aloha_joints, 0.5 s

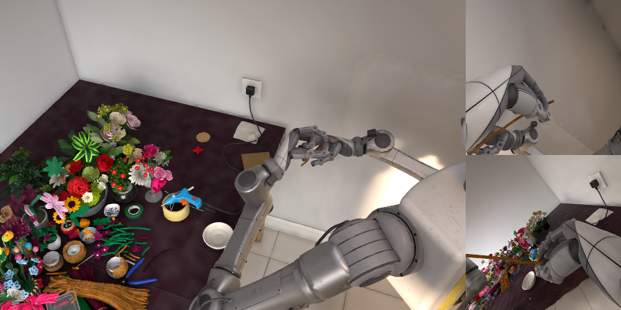R joints 18 27 -27 99 -89 38 -155, 533 23 215, -24 95 -21, 97 24 -3, 21, tips 16 34 133, 25 70 134, 6 71 134, -11 44 70. L joints 14 47 -32 123 -22 31 141, 418 72 405, -40 -92 1, -76 32 -57, 0, tips 19 -46 123, 19 -58 125, 7 -48 68, -11 -46 60. Torso joints 740. Camera -210 648 1176, 64 -30 -71, -42 -91 0
[0.249, 0.813, -0.556, 2.146, -0.386, 0.545, 2.456, 0.00, 0.019, -0.046, 0.123, 0.019, -0.058, 0.125, 0.007, -0.048, 0.068, -0.011, -0.046, 0.060, 0.308, 0.476, -0.475, 1.725, -1.551, 0.671, -2.697, 0.20, 0.016, 0.034, 0.133, 0.025, 0.070, 0.134, 0.006, 0.071, 0.134, -0.011, 0.044, 0.070, 0.740]

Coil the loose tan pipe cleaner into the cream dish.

[0.248, 0.813, -0.556, 2.146, -0.386, 0.545, 2.456, 0.00, 0.020, -0.058, 0.117, 0.022, -0.046, 0.118, 0.007, -0.048, 0.068, -0.011, -0.046, 0.061, 0.314, 0.466, -0.482, 1.724, -1.565, 0.659, -2.697, 0.30, 0.015, 0.027, 0.134, 0.026, 0.074, 0.136, 0.006, 0.074, 0.135, -0.011, 0.043, 0.071, 0.740]
